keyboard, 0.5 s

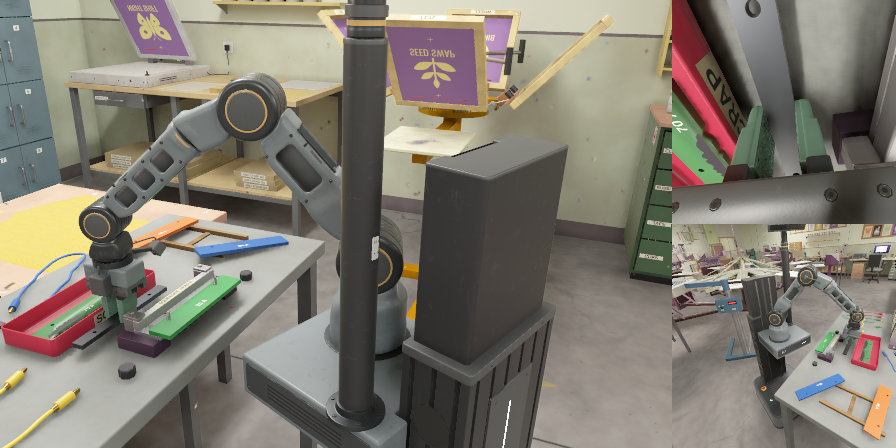R -399 554 930, 1 100 0, 93 -1 -37, 21. Base. Camera 586, 0 37 93, 100 -1 0

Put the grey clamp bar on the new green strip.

> d52 r65 w8 e1 x8
